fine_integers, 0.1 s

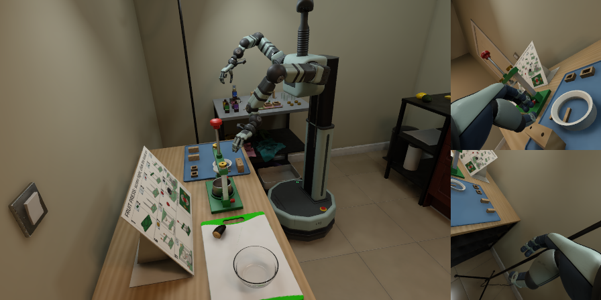R 466 -236 1153, 6 10 -99, 98 16 7, 40, tips 12 13 104, 20 66 105, 6 66 105, -8 34 55. L 595 343 937, 46 25 -85, -57 -65 -50, 8, tips 13 -31 103, 19 -51 104, 5 -53 104, -9 -34 54. Base. Camera 907 1468 1529, -20 -87 -45, -96 26 -7
46622,-23608,115301,-20139,-23768,-1730,4012,1243,1308,10421,1992,6591,10535,565,6570,10484,-821,3392,5546,59468,34292,93653,-24793,9940,-4829,801,1337,-3117,10272,1943,-5088,10447,508,-5268,10419,-854,-3377,5412,0,0,0

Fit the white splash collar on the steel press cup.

46625,-23614,115300,-20135,-23770,-1729,3975,1241,1329,10421,1966,6637,10534,566,6632,10533,-819,3392,5555,61788,30320,91669,-24303,10683,-3502,1632,1238,-2417,10472,1967,-5399,10484,508,-5468,10519,-826,-3370,5583,-6,-3,0
